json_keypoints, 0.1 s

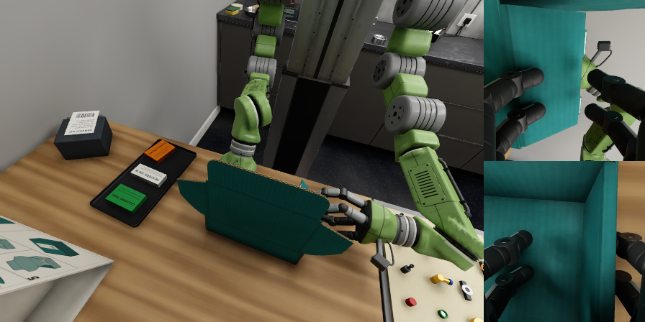R 574 -144 909, 51 -2 -86, 4 -100 5, 57, tips 19 -36 146, 18 37 147, -18 36 147, -18 -39 146. L 572 57 1004, -3 -98 -17, -1 -17 99, 38, tips 18 28 146, 18 -26 146, -18 -26 146, -18 28 146. Base. Camera 879 -53 1427, -67 -15 -73, -30 95 9
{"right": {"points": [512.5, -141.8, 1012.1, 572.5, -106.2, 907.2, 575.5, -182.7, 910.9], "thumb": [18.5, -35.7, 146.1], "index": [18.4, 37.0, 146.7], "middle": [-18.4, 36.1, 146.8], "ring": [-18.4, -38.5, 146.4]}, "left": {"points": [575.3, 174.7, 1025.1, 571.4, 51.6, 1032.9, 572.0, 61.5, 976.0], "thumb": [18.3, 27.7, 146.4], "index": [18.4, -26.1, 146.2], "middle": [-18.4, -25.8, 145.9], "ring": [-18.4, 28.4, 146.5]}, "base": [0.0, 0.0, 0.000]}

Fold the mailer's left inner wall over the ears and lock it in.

{"right": {"points": [511.9, -138.1, 996.0, 571.3, -113.1, 890.1, 573.8, -175.1, 895.2], "index": [18.4, 24.5, 144.8], "middle": [-18.4, 35.3, 147.2], "ring": [-18.4, -41.5, 149.4]}, "left": {"points": [571.4, 181.8, 1010.4, 584.6, 58.7, 1010.3, 585.4, 73.7, 951.8], "thumb": [18.1, 27.6, 146.1], "index": [18.4, -29.0, 146.3], "middle": [-18.4, -28.7, 146.2], "ring": [-18.4, 28.8, 146.4]}, "base": [-0.1, -0.1, 0.000]}
